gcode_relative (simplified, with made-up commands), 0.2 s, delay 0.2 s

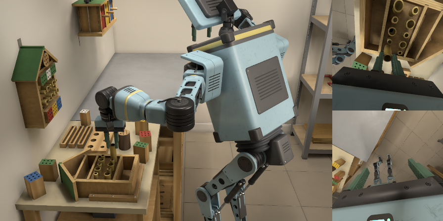R 399 -166 1175, 0 0 -100, 0 -100 0, 110. L 170 613 925, -1 0 -100, 73 68 0, 23. Base. Camera -837 1251 1665, 66 -61 -45, -68 -73 -1

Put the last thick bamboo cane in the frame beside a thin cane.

T2 G91 G1 X0.8 Y0.0 Z-7.1 A0.0 B0.0 C0.0 S1.2
